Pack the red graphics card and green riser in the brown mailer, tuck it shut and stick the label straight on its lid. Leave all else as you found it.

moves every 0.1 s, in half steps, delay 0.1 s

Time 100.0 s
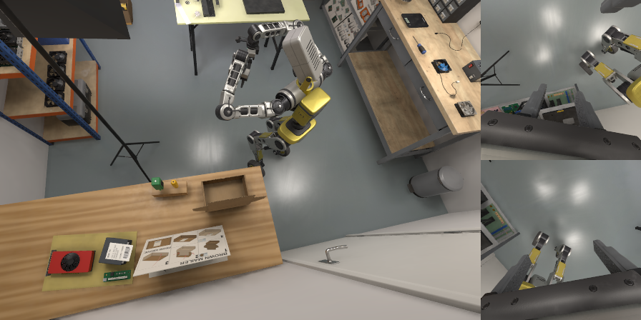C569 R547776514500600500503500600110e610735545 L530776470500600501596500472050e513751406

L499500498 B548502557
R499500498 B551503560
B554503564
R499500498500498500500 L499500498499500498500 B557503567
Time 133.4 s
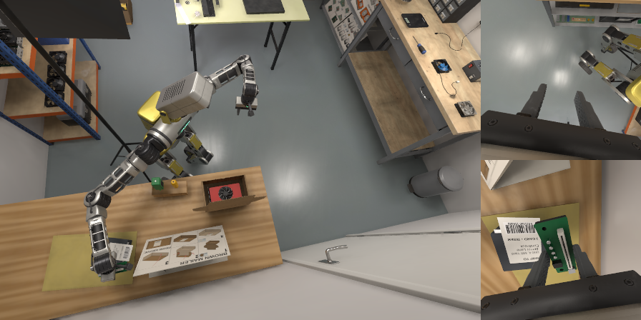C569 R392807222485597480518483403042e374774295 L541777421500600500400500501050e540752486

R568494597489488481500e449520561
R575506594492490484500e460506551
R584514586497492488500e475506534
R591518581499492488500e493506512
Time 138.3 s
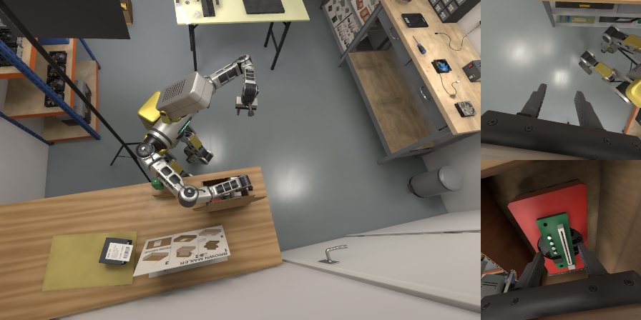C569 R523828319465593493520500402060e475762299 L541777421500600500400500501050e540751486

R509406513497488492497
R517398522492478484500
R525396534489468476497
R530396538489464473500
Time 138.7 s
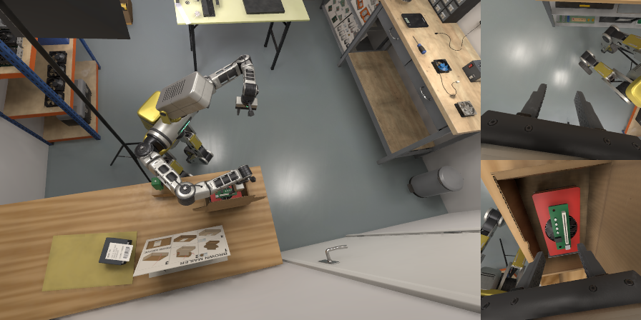C569 R525808323476596485532493405054e474751300 L541777421500600500400500501050e540751486

R530396538491462472500e488438518
R532396536494462470500e484440516
R531394539499462469496e482448512
R532394541502464467500e480456509
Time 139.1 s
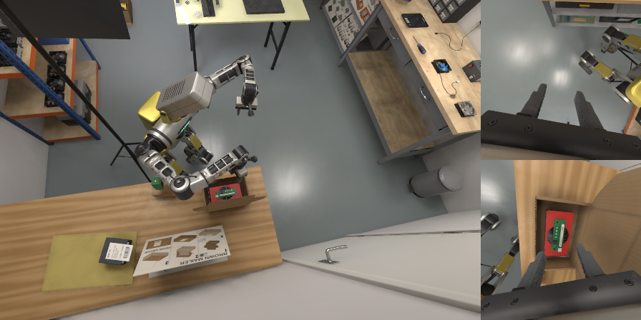C569 R532784331503597476554478419050e471738303 L541777421500600500400500501050e540752486

R532394541504466466500e480464506
R530398540506468469500e483468507
R526406538507472474500
R518424531505482479500
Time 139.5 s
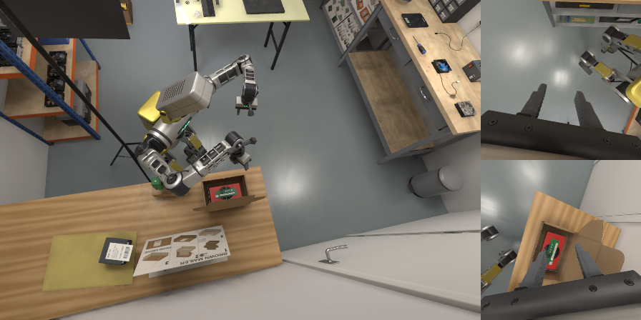C569 R539761340532593484567466434050e467729305 L541777421500600500400500501050e540751486

R513446523505492487500
R508474512
hold
R502500499
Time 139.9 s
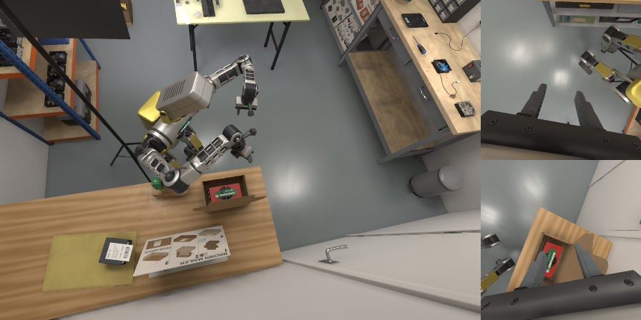C569 R541752344540591489568462437050e467726307 L541777421500600500400500501050e540751486

hold
R500500500
B500500496
B500500489
B500500481
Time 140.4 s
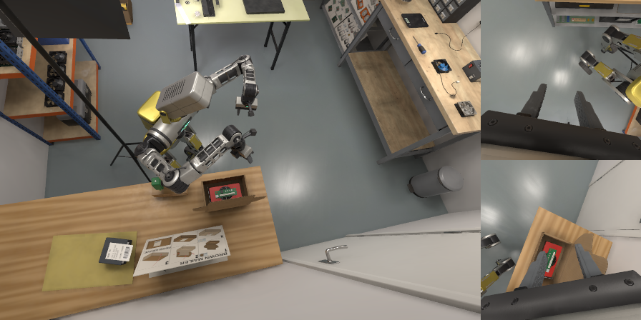C569 R541751343540591488567462436050e466726307 L542777420500600500400500502050e540751486

B500500473
R499500498 B500500465
B500500459
R499500498 L501500497 B500500452
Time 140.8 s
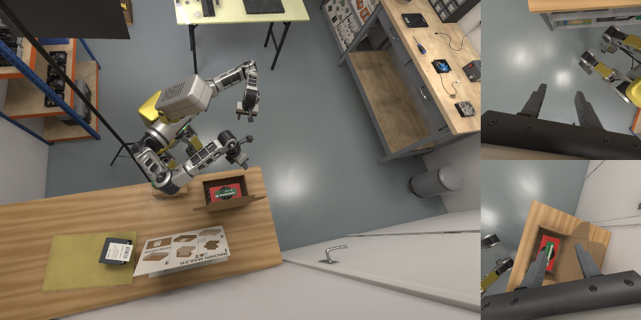C569 R535751334539591485561462430050e458726306 L542777410500600500401500511050e546751478

B500500446
R499500498 B500500440
B500500435
B500500431
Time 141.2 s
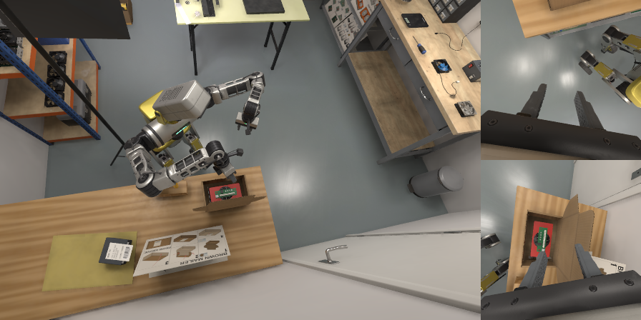C569 R521751319535591478548462421050e442726304 L542777392500600500404500528050e557751459

B500500427
B500500424
B500500421
B500500419
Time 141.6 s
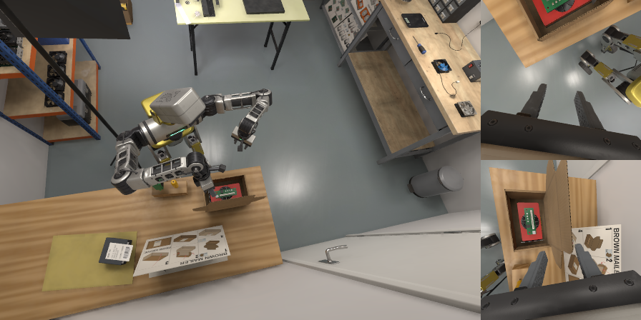C569 R499751302530591471529462412050e419726306 L536777369500600500413500549050e566751432

B500500418
B500500419
B500500419
B500500420
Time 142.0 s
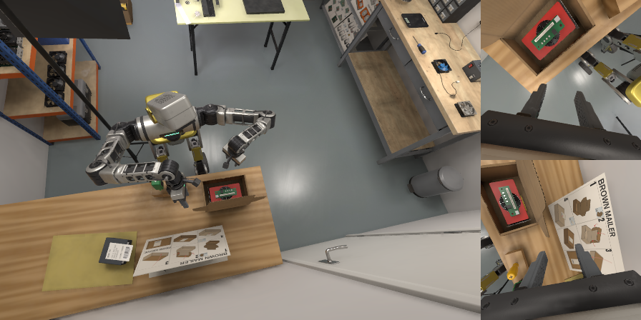C569 R471751291521591464506462407050e395726314 L524777346500600500428500569050e568751399

B500500423
B500500426
B500500429
B500500433
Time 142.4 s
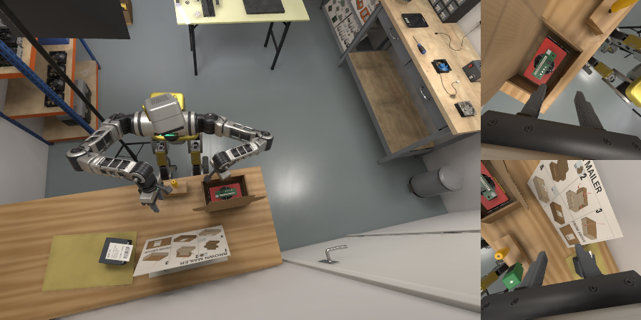C569 R444751287512591460484462409050e374726327 L508777328500600500446500584050e563751369

B500500438
B500500444
B500500450
B500500457
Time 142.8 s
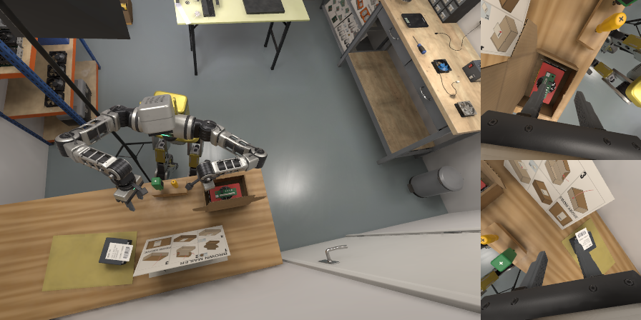C569 R422751288505591459467462413050e360726341 L492777317500600500462500593050e554751346

B500500463
B500500470
L501500502 B500500478
R502500499 B500500486
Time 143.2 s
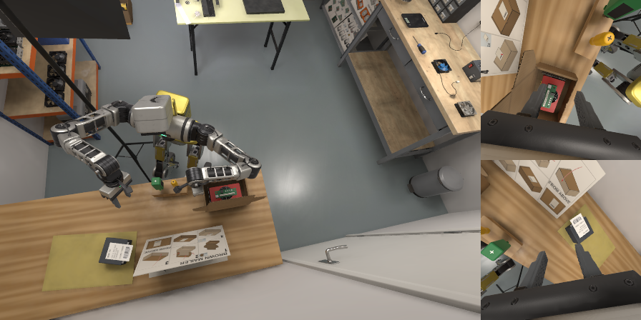C569 R409751291501591458458462417050e353726351 L483777312500600500473500596050e546751333

R504500499
B494500499
B483500500
B470500500
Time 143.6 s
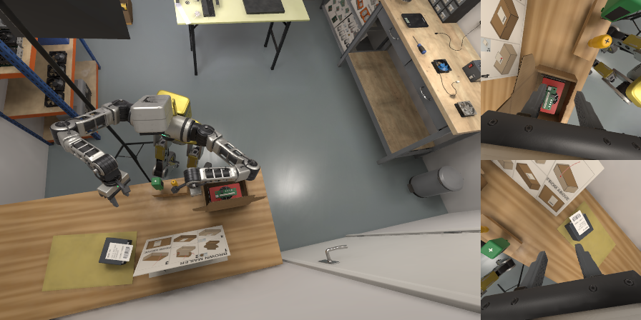C569 R408752292500591459457463418050e353726354 L482777313500600501474499597050e545751331

B458500501
B448500501
B442500500
R499498503 B439500500
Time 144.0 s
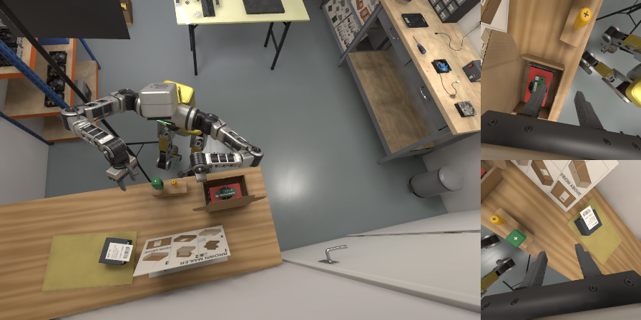C569 R414752311500591459457463418050e357726370 L487777332500600500474500597050e549751348

B441500500
B445500501
B453500501
B463500500
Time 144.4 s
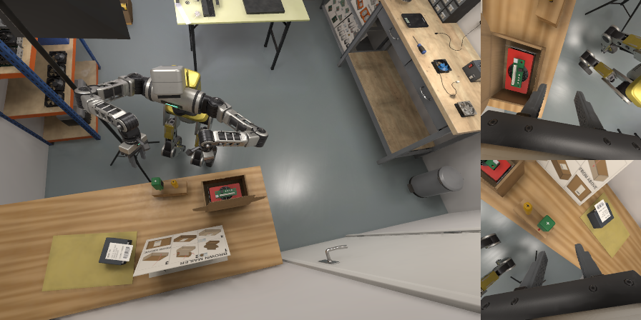C569 R420751336500591458457462418050e364726396 L494777357500600500474500597050e556751373

B476500500
B489500500
B500500505
B506500515
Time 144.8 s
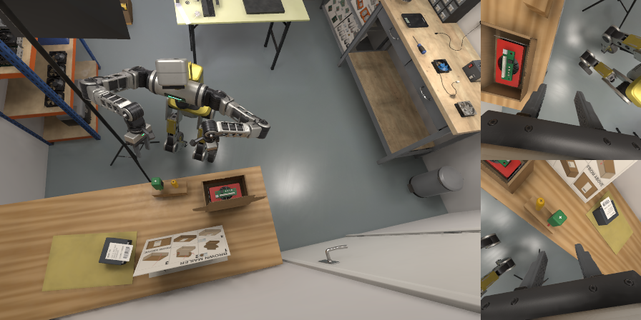C569 R423751345500591458457462418050e367726407 L496777366500600500474500596050e559751385

B508500527
R503500501500498500500 L503500501 B510500539
R503500501 B512501549
B515501558
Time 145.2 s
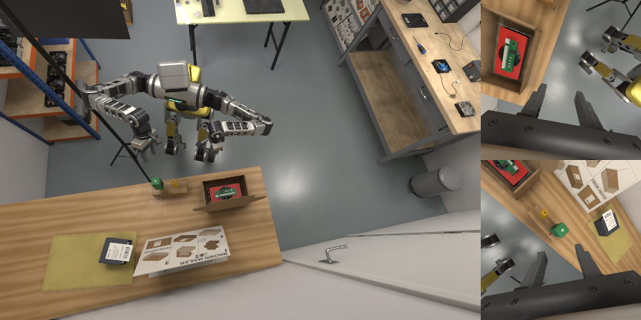C569 R433751339504591459466462414050e371726397 L504777366500600500465500594050e564751390

L503500501 B517501565
R502500499 B519501571
B519501574
B520501575
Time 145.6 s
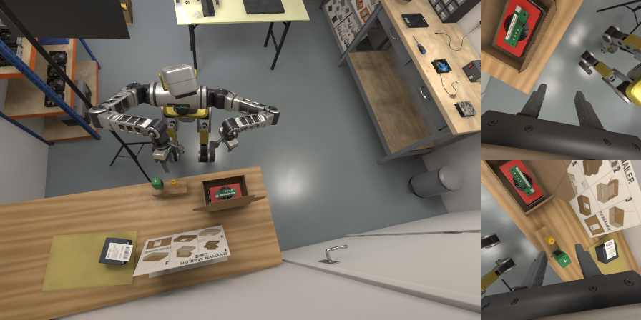C569 R457751329513591460484462409050e383726375 L521776371500600500446500584050e574751405

B520502574
B519502572
B517501567
B515501559
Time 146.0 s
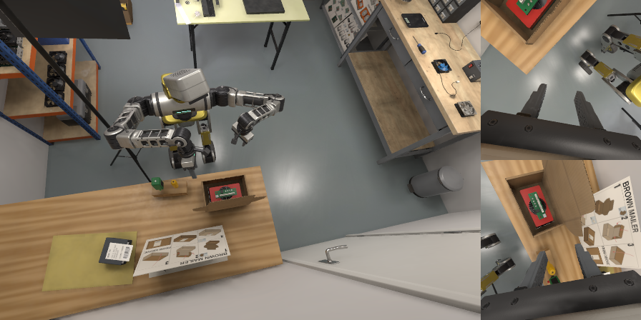C569 R485752324521591464505463407050e403726352 L538777380500600500429500570050e582751426

B513501550
B511500540
L499500498 B508500530
R497500499 B505500518
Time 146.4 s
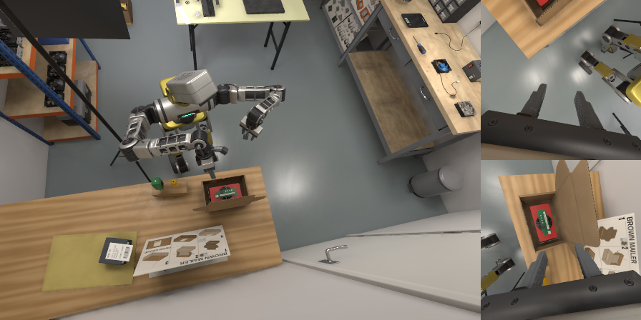C569 R503752325526591468519462409050e420726340 L548777387500600500419500559050e585751440

R497500499 L499500498
hold
hold
hold
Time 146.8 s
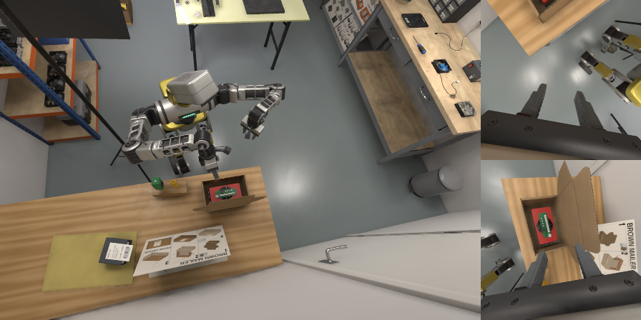C569 R505752325527591468520462410050e423726337 L549777388500600500418500557050e585751443

hold
R487518485 L505502472496508501500
R472538469 L514506442490518500500
R459558450 L520510412486524497500
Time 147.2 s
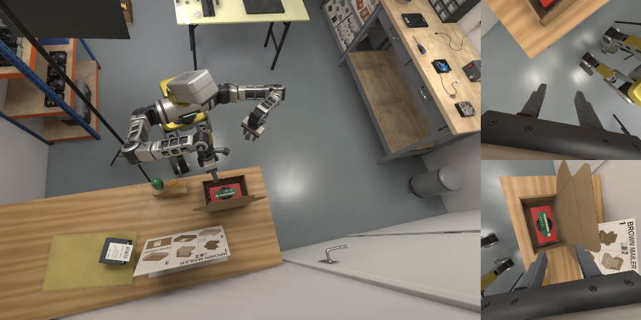C569 R503754323527591468520462410050e422727336 L550777384500600498421501561050e585751442

R451570439500502500500 L527512393483530497500
R447576432 L530512383481534496500e493502450
R449576428500502500500 L529512379479536497500e490500449
R451572427 L528510380479536497500
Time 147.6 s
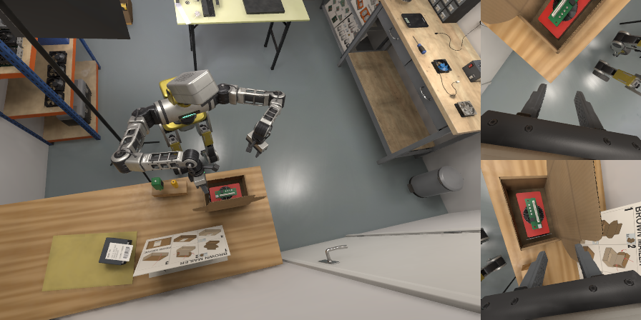C569 R493770309527591468519462409050e410737330 L556779361499599486437511577050e584752431

R456566431500502500500 L529512379479534497500
R466554443e472528495 L529512379479534497500
R478538460e482516498 L528512380478534496500
R488518479 L527510383478534496500
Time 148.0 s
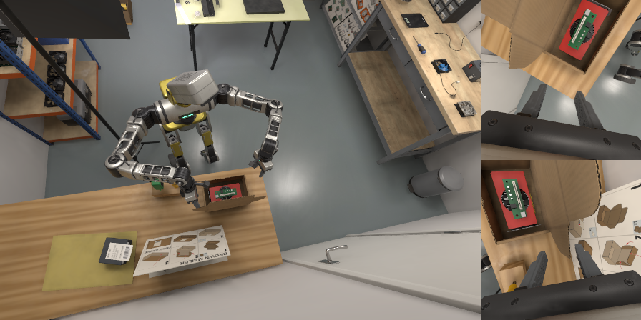C569 R484783295526591468518462409050e401745328 L562782334495596472460523588050e580754417

L525508391479532497500
R500500500 L519508414483526500500
L515506439487518499500
L508502466
